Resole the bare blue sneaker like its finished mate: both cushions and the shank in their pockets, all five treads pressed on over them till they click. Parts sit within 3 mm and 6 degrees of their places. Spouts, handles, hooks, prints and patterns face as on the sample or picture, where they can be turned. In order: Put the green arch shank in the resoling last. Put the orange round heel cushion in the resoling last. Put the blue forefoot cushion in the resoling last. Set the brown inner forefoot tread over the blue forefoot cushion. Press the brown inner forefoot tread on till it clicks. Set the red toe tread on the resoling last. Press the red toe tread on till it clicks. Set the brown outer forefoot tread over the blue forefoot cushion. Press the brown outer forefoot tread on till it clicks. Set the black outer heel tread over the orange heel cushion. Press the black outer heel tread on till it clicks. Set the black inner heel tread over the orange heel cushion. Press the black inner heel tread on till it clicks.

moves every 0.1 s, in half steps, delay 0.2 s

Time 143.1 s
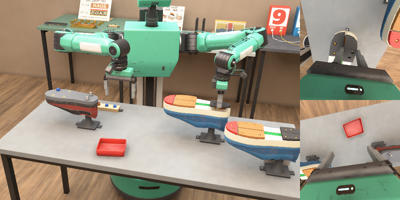C527 R469664570500600500402500521110e397620628 L583679579500600500479500402041e639619654

L500508502
L500508502
L498506502
hold
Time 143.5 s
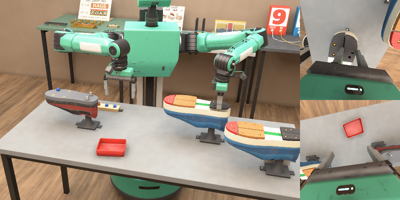C527 R469664570500600500402500521110e397620628 L583680579500600499479499402041e639620654

hold
L500498502
L500492502
L498486502
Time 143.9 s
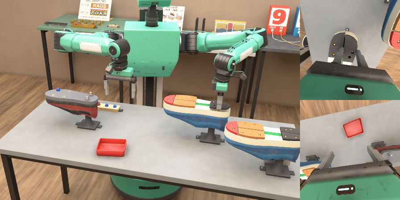C527 R469664570500600500402500521110e397620628 L583680579500600500479500402042e639620654

L497482504
L499486504
L500492502
hold
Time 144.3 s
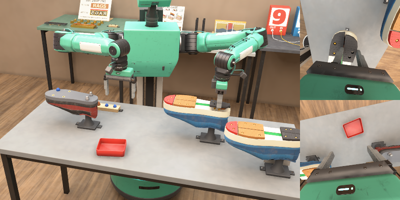C527 R469664570500600500402500521110e397620628 L583678579500600500479500402042e639619654

hold
hold
L499500504
L500504502
L498506502500502500500
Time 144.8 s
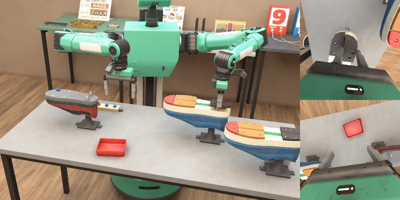C527 R469664570500600500402500521110e397620628 L583678579500600500479500402042e639619654

L498506502
L498506502
L500508502
L499508504
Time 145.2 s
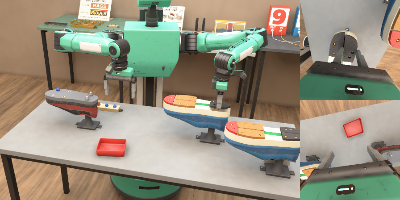C527 R469664570500600500402500521110e397620628 L583680579500600500478500402042e639620654

L499506504
hold
hold
L499498504
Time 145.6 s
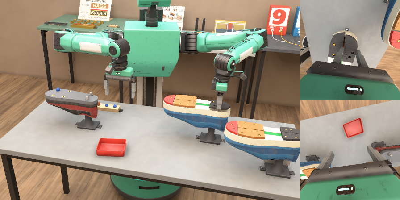C527 R469664570500600500402500521110e397620628 L583680579500600499478499402042e639620654

L499490504
L500484502e493488497
L498482502
hold
L500492502
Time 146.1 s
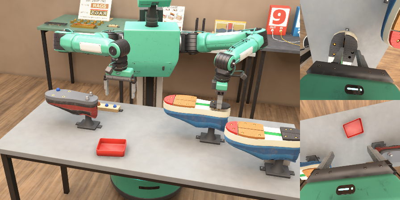C527 R469664570500600500402500521110e397620628 L583679579500600500478500402042e639618654

L500496502
hold
hold
L500500502
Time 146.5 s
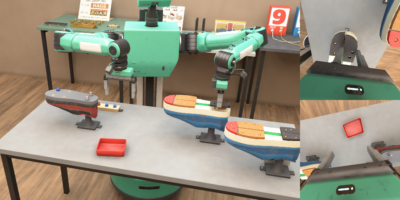C527 R469664570500600500402500521110e397620628 L583678579500600500478500402042e639618654

L500504502
L500506502
L499506504
L499506504
L500506502
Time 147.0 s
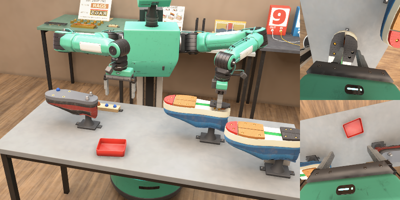C527 R469664570500600500402500521110e397620628 L583679579500600500478500402042e639619654

L500506502
L498506502
hold
hold
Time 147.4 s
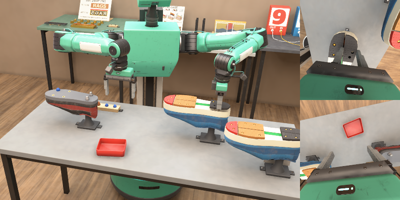C527 R469664570500600500402500521110e397620628 L583681579500600500478500402042e639620654

L497502504502500500500
hold
L497502504500500500510
hold
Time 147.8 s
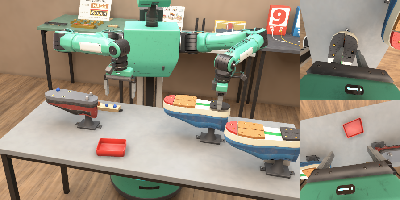C527 R469664570500600500402500521110e397620628 L583681579500600500478500402042e639620654

hold
hold
L500488502
L500480502500500500461
L500480502
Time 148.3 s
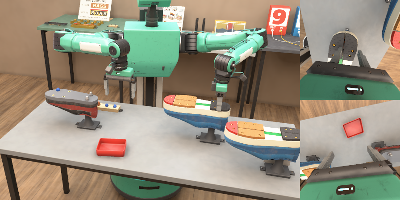C527 R469664570500600500402500521110e397620628 L583681579500600500478500402052e639620654

L500488500
hold
L500500502
L499506504
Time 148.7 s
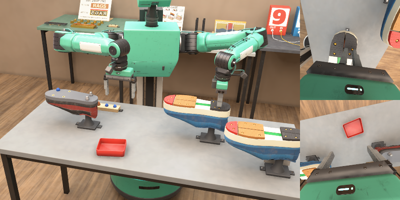C527 R469664570500600500402500521110e397620628 L583678579500600500478500402013e639619654

L500512502
L498512502
L498510502
L500512502
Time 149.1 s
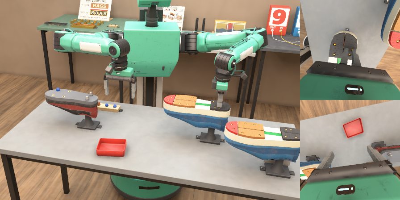C527 R469664570500600500402500521110e397620628 L583680579500600500478500402013e639620654

L499518504
L499528504
L499536504
L502542502
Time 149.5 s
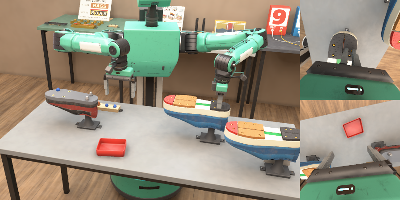C527 R469663570500600500402500521110e397620628 L583681579500600499478499402012e639621654

L502546502
L502548502
Le497510493
hold
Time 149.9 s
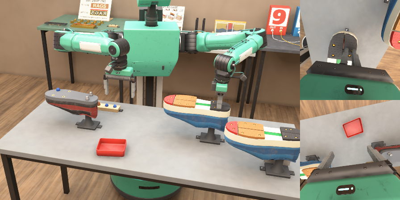C527 R469663570500600500402500521110e398620628 L583681579500600499478499402012e639621653

hold
L501530504
L501512504
L502496502
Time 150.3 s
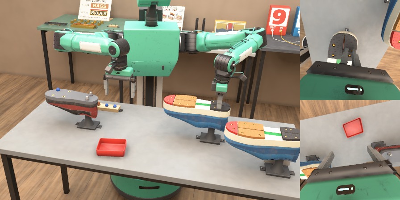C527 R469664570500600500402500521110e398620628 L583681579500600499478499402012e639620653

L500482502
L499470504
L499466508500500500540
L498458512500500500540
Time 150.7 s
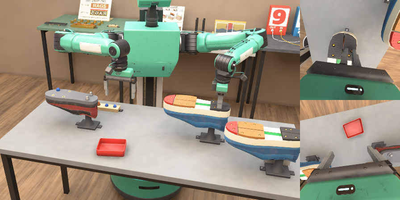C527 R469664569500600500402500521110e397620628 L583680578500600500478500402013e639619654

L497448516500500500540e497476508
L494432531500500500540
L493416550500500500540
L490414563500500500533
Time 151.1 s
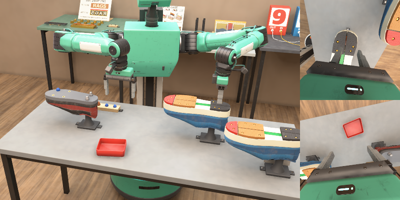C527 R469664570500600500402500521110e397620628 L583670581500600500478500402067e640615657

L491420570
L490432575e514476535
L490448575e516482535
L492482553e512496521
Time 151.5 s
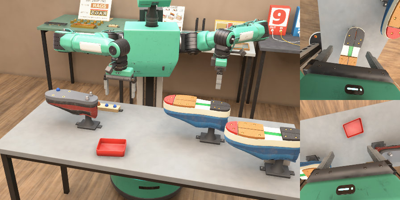C527 R469664570500600500402500521110e397620628 L581652595500600500478500402110e643609665

L495514526e507506505
L499522506
L498514502
hold
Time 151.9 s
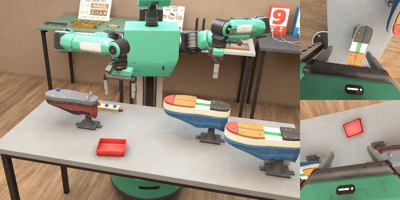C527 R469664570500600500402500521110e397620628 L580650604500600500478500402110e646609669

L497500504
hold
hold
hold
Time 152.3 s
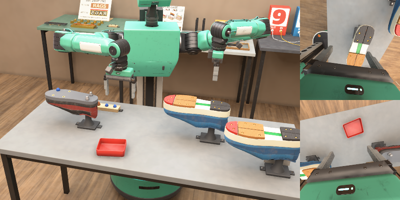C527 R469664570500600500402500521110e397620628 L580652604500600500478500402110e646610669

L500498502
hold
hold
hold
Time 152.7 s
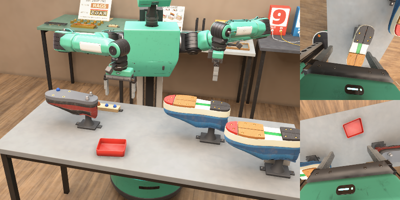C527 R469664570500600500402500521110e397620628 L580652604500600500478500402110e646610669

hold
hold
hold
